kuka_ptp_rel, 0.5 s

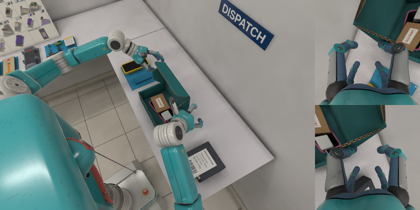R joints 43 15 -43 110 10 -87 133, 515 -21 168, 71 25 -66, 34 -94 1, 63, tips 0 -40 123, 38 0 123, 0 37 123, -38 0 123. L joints 31 53 -19 101 -110 58 -100, 566 283 175, 59 -50 -64, -64 -77 1, 64, tips 0 40 123, 37 0 123, 0 -38 123, -38 0 123. Torso joints 471. Base. Camera 253 -222 792, 26 44 -86, 81 -58 -6

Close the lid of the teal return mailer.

R: PTP_REL {A1 1.94, A2 6.00, A3 1.13, A4 -4.52, A5 19.00, A6 15.35, A7 -17.57}
R: SET_thumb({thumb_x 0.0, thumb_y 1.3, thumb_z 0.1})
L: PTP_REL {A1 6.69, A2 -3.01, A3 -1.90, A4 -14.16, A5 19.06, A6 7.69, A7 -29.54}
L: GRIP(64.3)
L: SET_thumb({thumb_x 0.0, thumb_y -1.7, thumb_z 0.0})
